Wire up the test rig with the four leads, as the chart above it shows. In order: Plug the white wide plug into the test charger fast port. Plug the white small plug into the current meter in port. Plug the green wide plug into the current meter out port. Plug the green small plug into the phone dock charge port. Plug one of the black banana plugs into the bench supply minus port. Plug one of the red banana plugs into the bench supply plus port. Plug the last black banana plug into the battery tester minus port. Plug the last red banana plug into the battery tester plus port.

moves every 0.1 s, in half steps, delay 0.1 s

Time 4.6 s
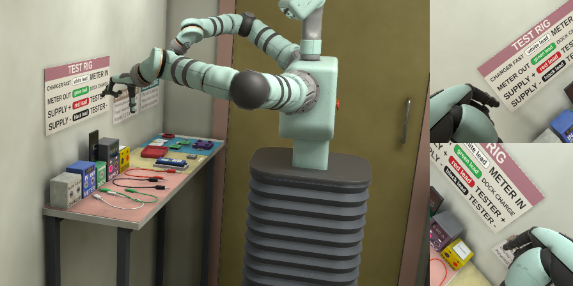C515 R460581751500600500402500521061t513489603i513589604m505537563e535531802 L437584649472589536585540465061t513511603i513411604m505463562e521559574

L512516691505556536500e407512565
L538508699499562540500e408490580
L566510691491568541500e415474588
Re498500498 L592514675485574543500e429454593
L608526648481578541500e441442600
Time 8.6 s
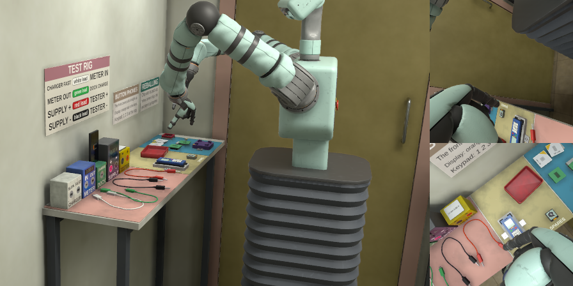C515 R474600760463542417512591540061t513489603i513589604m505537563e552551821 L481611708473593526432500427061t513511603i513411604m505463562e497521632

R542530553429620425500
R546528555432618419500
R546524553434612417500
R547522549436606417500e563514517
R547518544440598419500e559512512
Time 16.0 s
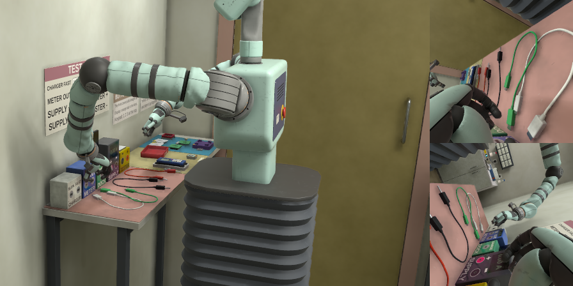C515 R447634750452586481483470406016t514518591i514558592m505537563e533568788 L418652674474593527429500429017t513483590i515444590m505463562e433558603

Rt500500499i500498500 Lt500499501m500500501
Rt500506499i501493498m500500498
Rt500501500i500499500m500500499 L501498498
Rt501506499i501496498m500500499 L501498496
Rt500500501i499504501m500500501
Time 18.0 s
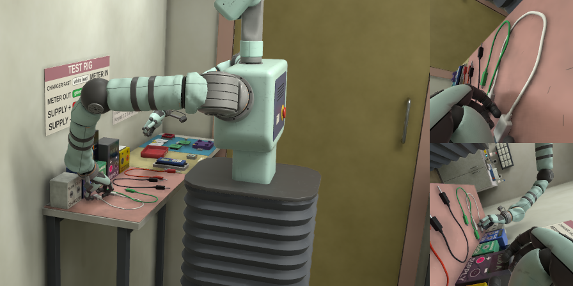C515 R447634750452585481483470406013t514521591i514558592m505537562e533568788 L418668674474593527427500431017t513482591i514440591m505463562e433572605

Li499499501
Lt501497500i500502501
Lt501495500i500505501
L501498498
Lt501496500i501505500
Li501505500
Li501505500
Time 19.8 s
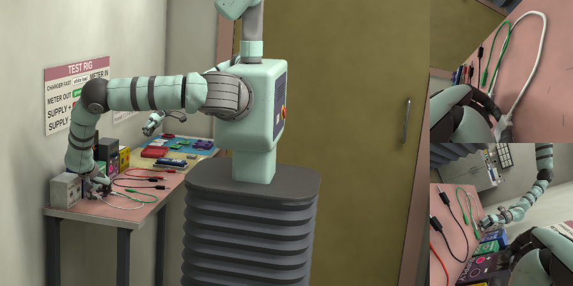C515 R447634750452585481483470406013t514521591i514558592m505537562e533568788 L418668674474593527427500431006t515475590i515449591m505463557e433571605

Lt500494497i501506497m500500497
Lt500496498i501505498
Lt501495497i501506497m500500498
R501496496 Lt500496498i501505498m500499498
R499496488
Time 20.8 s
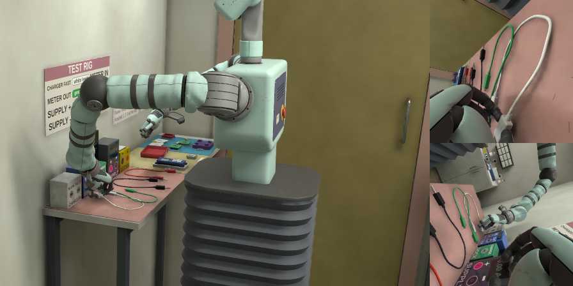C515 R445634742452586482483470406013t514521591i514558592m505537562e530569787 L421663674474593527428500431006t515475590i515449591m505462553e432565602

R487496433502500500500 L519456477500480500500
R484498430 L503480470502470500500t500494497i501507497
R485498432 L492494469502466500500t500495498i501506498
R486496436 L492498469502464500500t500496498i501505498
R490496443 L493498471502464500500
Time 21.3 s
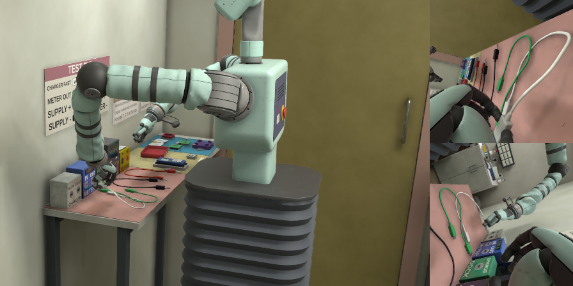C515 R441634724452586482483471406013t514521591i514558592m505537562e519570785 L422656667468592521446500416006t515475590i515449591m505462552e433561591

R492498453 L491498473500466502500
R495496464 L488498478500470502500
R497496474 L485502483500474500500
R498496484 L478506493500484500500
L474508503
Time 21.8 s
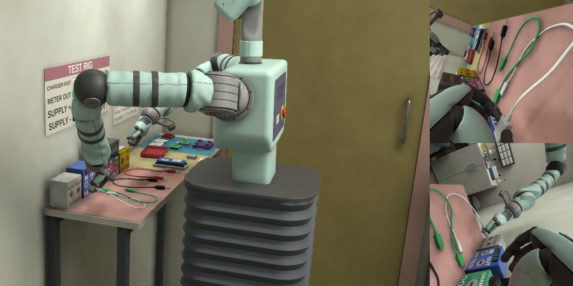C515 R439634714452586482483471406013t514521591i514558592m505537562e512568783 L418657661463592511472500404006t515475590i515449591m505462552e434564584

L483504504
hold
L501498498500500502500
hold
hold
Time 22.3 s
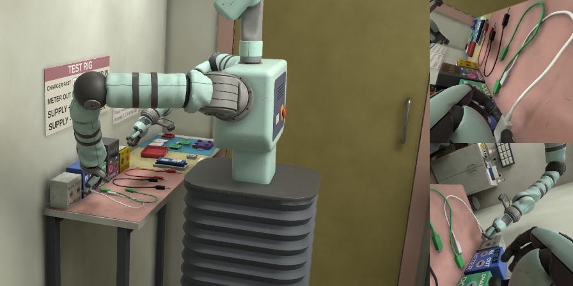C515 R438634713452586482483471406013t514521591i514558592m505537562e512568783 L415658662463592511473500404006t515475590i515449591m505462552e434565585

L496496501502500500500
L492496502503500497500
L490498502
L492498502501500498500
L496496501
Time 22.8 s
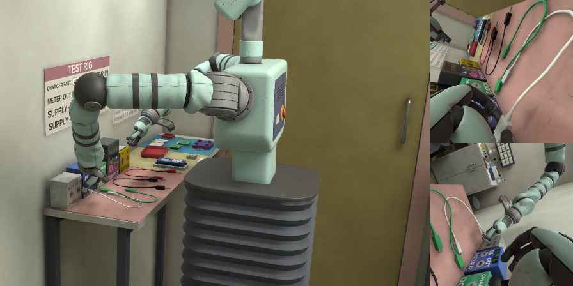C515 R438634713452586482483471406013t514521591i514558592m505537562e512568783 L413658662464592512473502404006t515475590i515449591m505462552e433565586

L496496499
L496498499
L498498500
L498498500
L498496499
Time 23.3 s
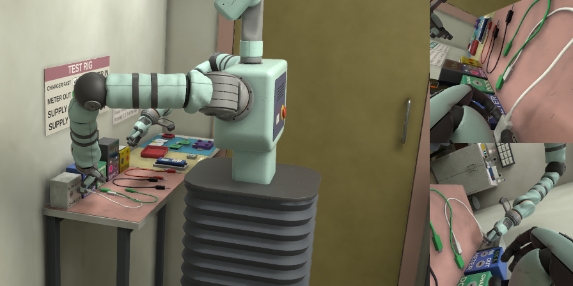C515 R438634713452586482483471406013t514521591i514558592m505537562e512568783 L412658663465593512473503404006t515475590i515449591m505462552e433565586

L496496499
hold
L498498499
Li501505497
Lt500495498i501507496
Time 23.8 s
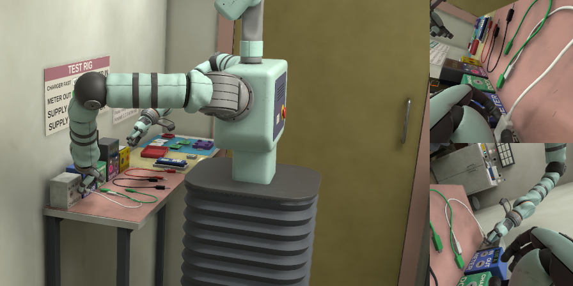C515 R438634713452586482483471406013t514521591i514558592m505537562e512568783 L411658663464593512473503404006t515475590i515449591m505462552e433565587

Lt500494498i501508496
Lt501491497i502510495
L498496500t501490496i502511494
L496496501t501488495i503512493
L496498499
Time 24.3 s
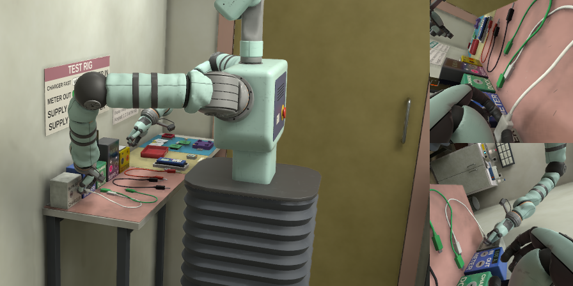C515 R438634713452586482483471406013t514521591i514558592m505537562e512568783 L410658663464593512473503404006t516475590i515449591m505462552e433565587

L496498499t500486494i501513493
hold
hold
L499498502t502485493
hold
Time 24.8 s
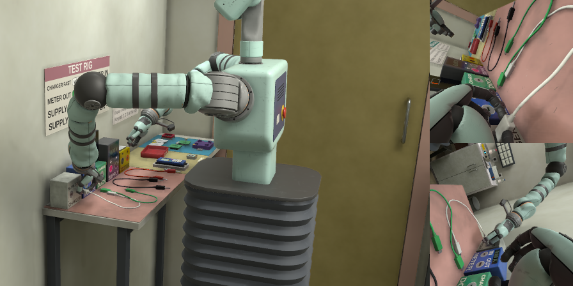C515 R438634713452586482483471406013t514521591i514558592m505537562e512568783 L410658663465593513473503404006t515475591i520451591m505462552e433565587

hold
hold
hold
hold
R497502488502502501500t500503500i500497500 L500498502500498498500
R494506475505504505500t500502499i500498499
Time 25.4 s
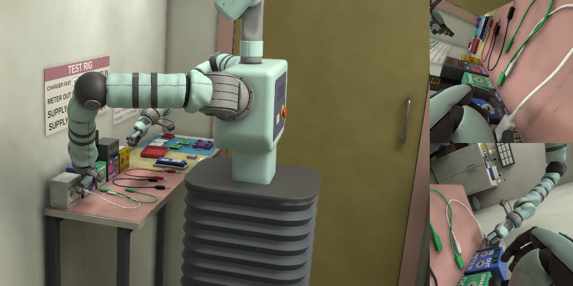C515 R438634713452586483483471406013t514521591i514558592m505537562e511568783 L409658663465593512474503404006t515475591i520451591m505462553e433565588

R488508462508504508500t501506498i501494498m500500498 L500496502500496498500
R485512448508504508500t500502500i500499500m499500500
R481516435511506512500t501504499i501495499m500500499 L500498502500496498500t503485492i498513492
R477520427516508514500t500498501i500500501m500500501 L500498502500496498500
R473522420519508516500t500500499i500498500 L500496500500496498500
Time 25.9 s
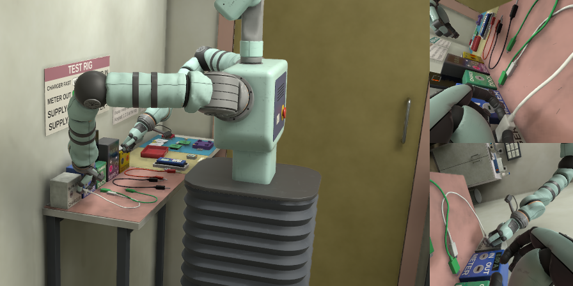C515 R433638700444582492481477405006t515526590i515553591m505537561e490560771 L409658663466593511477503403006t516475591i518450591m505462552e433564588

R471524412521508517500t501505498i501494498m500500498 L500496500500496498500
R470526408521508517500t500501500i500499500m500500501 L500498500500496500500
R471526404521506517500t500499501i500502501m500500501e423518385 L500498498500496500500
R472524406521506517500e437522382
R471526410519506518500e452532386
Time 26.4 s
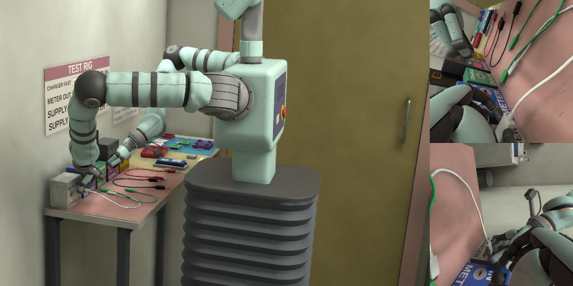C515 R425646677432572511477493403005t515527590i515552591m505536562e467562741 L409658664467594509480503402006t517475591i516450592m505462552e433564589

R472530423514504513500e468534407
R474532439508502508500
R476532461505500505500
R479528481
R484522494
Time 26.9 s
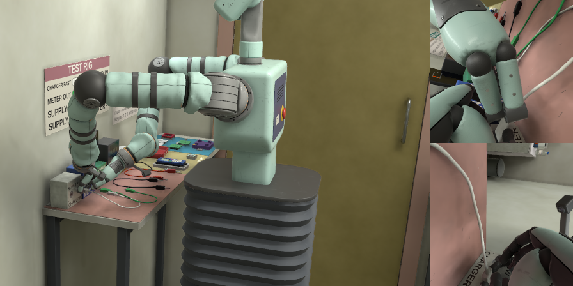C515 R417655661426564520475501403007t514525590i515554592m505537563e462571724 L409658663467594509480503402006t516475591i516450592m505462553e433564589

R490514501
R496506501
hold
hold
hold
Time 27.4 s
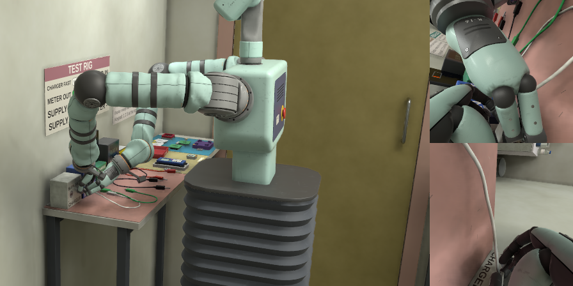C515 R414658661426564520475501403007t514525590i515554592m505537563e463574723 L409658663467594509480503402006t517475591i516450592m505462552e433564589

hold
hold
R500498502
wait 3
Rt500502500i500498500
Rt500504499i500496499m500500499
Rt500502500i500498500m500500499
Rt500501499i500498499
Rt501506498i501494497m500500498
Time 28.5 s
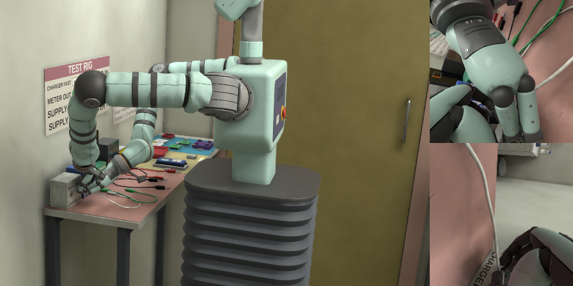C515 R414658661426564520475500403003t515528590i515551591m505537562e463574724 L409658663467594509480503402006t517475591i516450592m505462552e433564589

Rt500501501i500498501m500500501
Rt501502499i501496499m499500500
Rt500499501i500502502m500500502
hold
Ri499502501
Rt499500501
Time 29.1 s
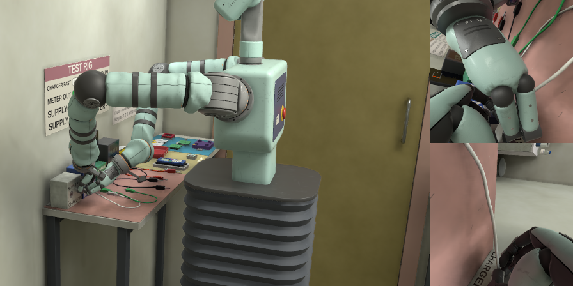C515 R414658661426564520475500403001t515529590i516549592m505536563e463574724 L409658663467594509480503402006t516475591i516450592m505462553e433564589

R498498500
R496498501
R494496501t500500501
R494496501
R496498501
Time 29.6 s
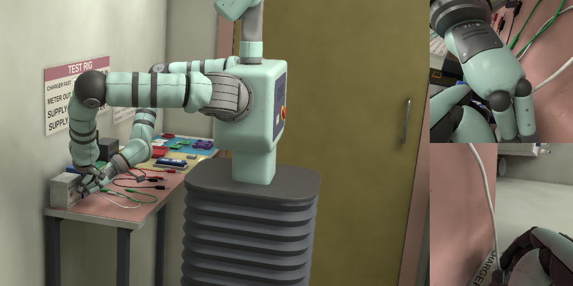C515 R413658662426564520475501403001t515529591i515549592m505536563e463574724 L409658663467594509480503402006t516475591i516450592m505462552e433564589

R495498503
R493498504
R491498504t499500500
R491498504t499499500
R489498505 Lt502486494i502513492
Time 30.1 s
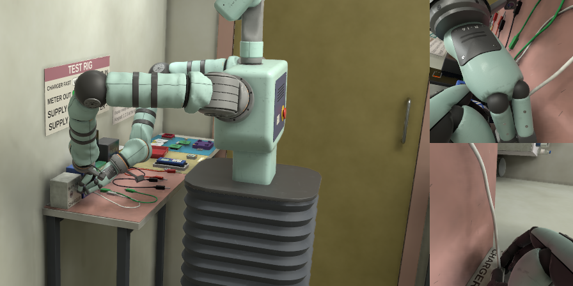C515 R413658662426565519475501403000t515530590i515549591m505536563e463574724 L409658663466594509480503402006t516475591i516450592m505462552e433564589

R487498505 L500498500
R485498508
R484498508t498499501i500501502e501498496
R482498509e501498496
Rt499502500i500498500m500500499e500500498
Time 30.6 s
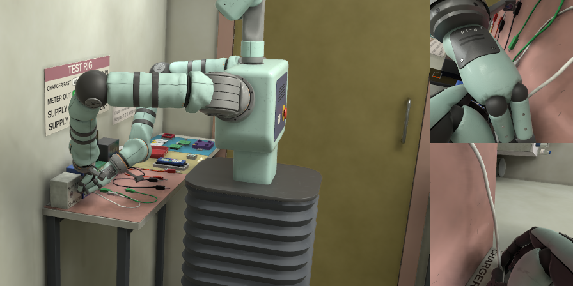C515 R412658662426565519475501403000t516530589i516549590m505536563e463573723 L409658663466594509480503402006t515475591i515450592m505462552e433564589

R484500510t499505498i500496498m500500497
Rt499507498i500494498
Rm500500497
R489498507t499504499i501496500m500500499
R497498503t499500500i500500501m500500501
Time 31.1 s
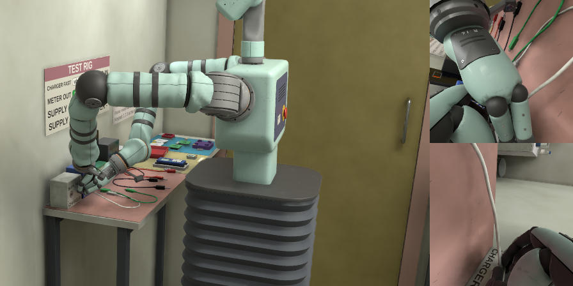C515 R412658662426564519475501403000t517531589i516548589m505537559e463573723 L409658663467594509480503402006t515475591i515450592m505462553e433564589

R502498501t498496501i499504502m500500502
R510498499t498494501i499506502
R517490496t498494501i499506502m500500502 L500496500500498500500
R521480495t499496501
R526470506499500496500i500501500 L502498500
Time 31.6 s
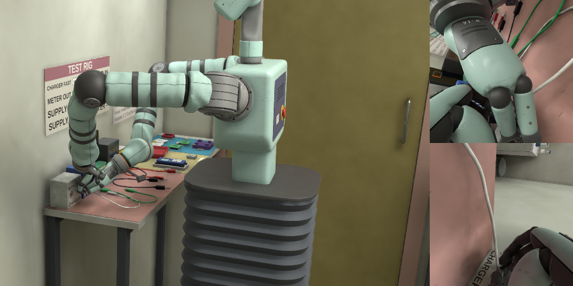C515 R415656661426564520475501403006t515526590i515554592m505536562e463572724 L409658663467594509481503402006t516475591i515450592m505462552e433564589

R533462525498500492500e503456528
R537458548497500486500e510444547 L500498500
R539460571495500479500e519440567 L498498500
R537466581494500477500e528444577
R534472576495502479500e529450567
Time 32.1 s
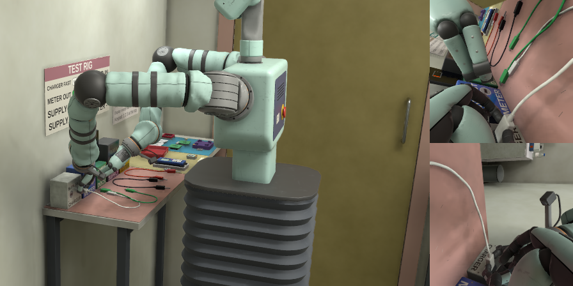C515 R425647675436575517475500403007t514525591i515554591m505536562e467558739 L409658663467594509481503402006t516475591i515450592m505462552e433564589

R527476563495502481500e531460556
R520482546497500486500e525468541
R513486528498500492500
L500500498t500486493
hold
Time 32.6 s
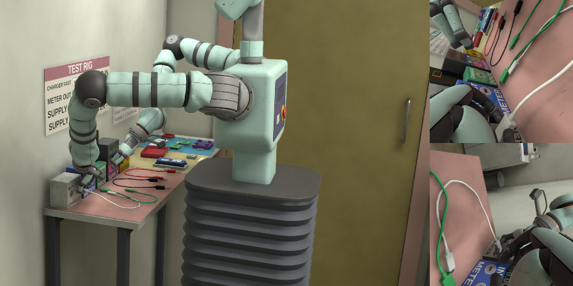C515 R430643686444582515474500403007t514525591i515554591m505536562e472551748 L409658664467594509481503402006t517475591i515450592m505462553e433564589

hold
R507496519498498499500 Lt500489495i502510494
R512492540493498498500 L502496500t500496498i501504498
R519488565491498498500 Lt500501500i500499500
R524486585489498497500 L502494500t500502500
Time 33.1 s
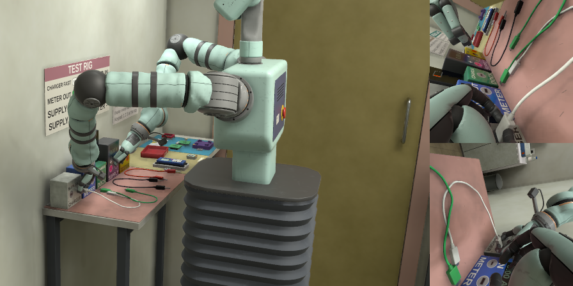C515 R432642694445583511476497403007t514525591i515554591m505536562e479552758 L409658663467594509481503402007t517475591i515449592m505462552e433564589

R529484598484496496500 L506484499t500503500i499498500
R531482604485496498500 L512470499t500503501i500498500
R531482606485496498500 L528452505500504500500t500503500i500497500
R531484606484496496500 L543442514500508502500t499500500i500496500m500501504
R532484608484496496500 L559458539499516502500t498499499m500500505
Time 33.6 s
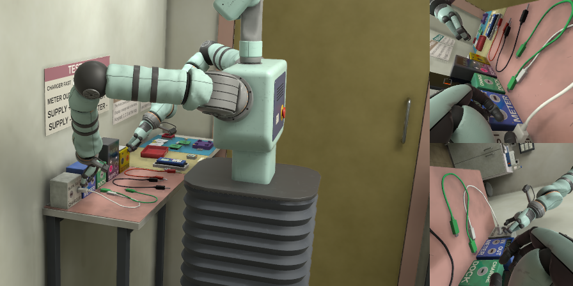C515 R440638721448585497479484404007t514525591i515554591m505536562e511560783 L414649665466594510478503402012t517479591i515446592m505463553e434556588

R532484608484496496500 L569484561497524505500m500500505
R528484602485496498500 L561508571497526505500m500500505
R523484591487496497500 L545522571499524502500t499499500m500500505
R517486568489496497500 L525526556500518502500m500501504
R511490545491498498500 L509524535500512500500
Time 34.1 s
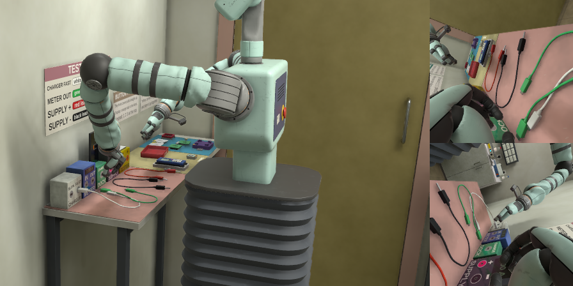C515 R447635747451586484482472406007t514525591i515554591m505536562e532566788 L428651683466593515458500409011t515477591i515444592m505463561e433557605

R507492519 L504514516500506500500
R503494503 L502502501
hold
hold
hold
